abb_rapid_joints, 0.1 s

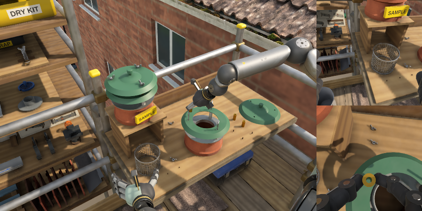R joints 112 13 -111 87 -67 -14 -107, 703 -53 282, 60 -5 -80, -1 -100 6, 11, tips 0 -16 144, 23 80 145, 0 13 146, -23 78 145. L joints -1 47 37 116 -72 -5 155, 560 402 304, 81 -43 -40, -47 -88 0, 126, tips 0 76 145, 23 -74 147, 0 -74 147, -23 -74 147. Torso joints 739. Base. Camera 105 677 1052, 59 -51 -63, -68 -74 -4
T_ROB_R: MoveAbsJ [112.4,13.2,-111.2,86.9,-67.5,-13.6,-107.4], vmax, fine, tool0;
T_ROB_R: g_MoveTo 10.7;
T_ROB_R: Set_thumb [0.0,-15.6,144.3];
T_ROB_R: Set_index [23.0,79.5,144.7];
T_ROB_R: Set_middle [0.0,12.8,146.2];
T_ROB_R: Set_ring [-23.0,77.9,144.9];
T_ROB_L: MoveAbsJ [-1.3,47.1,36.8,116.2,-72.2,-5.0,154.7], vmax, fine, tool0;
T_ROB_L: g_MoveTo 126.1;
T_ROB_L: Set_thumb [0.0,75.7,144.9];
T_ROB_L: Set_index [23.0,-74.1,146.5];
T_ROB_L: Set_middle [0.0,-74.1,146.5];
T_ROB_L: Set_ring [-23.0,-74.1,146.5];
Set_torso [738.5];
Set_base [0.0,0.0,0.0];

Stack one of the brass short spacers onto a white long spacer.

T_ROB_R: MoveAbsJ [112.0,12.5,-111.5,85.1,-67.2,-13.0,-108.6], vmax, fine, tool0;
T_ROB_R: g_MoveTo 0.0;
T_ROB_R: Set_thumb [0.0,-5.9,140.5];
T_ROB_R: Set_index [23.0,79.2,144.9];
T_ROB_R: Set_middle [0.0,-1.7,139.7];
T_ROB_R: Set_ring [-23.0,77.6,145.1];
Set_base [-0.1,-0.1,0.0];
